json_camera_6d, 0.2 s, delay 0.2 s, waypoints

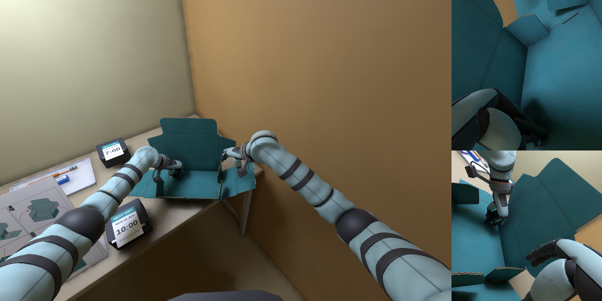R 22 60 646, -7 68 73, -66 -58 48, 81, tips 12 -7 104, 18 86 105, 4 87 105. L -221 115 792, -10 69 72, -79 39 -48, 0, tips 12 -29 103, 17 -37 103, 3 -44 101. Base. Head -2 40. Camera 1441, 0 -73 -69
{"right": {"position": [0.022, 0.060, 0.646], "rotation": [-0.751, 0.442, -0.490, -0.656, -0.580, 0.483], "gripper": 0.081, "thumb": [0.012, -0.007, 0.104], "index": [0.018, 0.086, 0.105], "middle": [0.004, 0.087, 0.105]}, "left": {"position": [-0.221, 0.115, 0.792], "rotation": [0.606, 0.616, -0.504, -0.789, 0.386, -0.478], "gripper": 0.000, "thumb": [0.012, -0.029, 0.103], "index": [0.017, -0.037, 0.103], "middle": [0.003, -0.044, 0.101]}, "base": [0.000, 0.000, 0.000], "head": [-0.034, 0.695]}

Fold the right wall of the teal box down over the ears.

{"right": {"position": [0.041, 0.070, 0.632], "rotation": [-0.870, 0.237, -0.432, -0.470, -0.663, 0.583], "gripper": 0.081, "thumb": [0.012, -0.008, 0.104], "index": [0.018, 0.086, 0.105], "middle": [0.004, 0.088, 0.105]}, "left": {"position": [-0.223, 0.129, 0.803], "rotation": [0.603, 0.613, -0.511, -0.792, 0.383, -0.475], "gripper": 0.000, "thumb": [0.017, -0.061, 0.087], "index": [0.016, -0.021, 0.094], "middle": [0.003, -0.044, 0.101]}, "base": [0.000, 0.000, 0.000], "head": [-0.042, 0.700]}
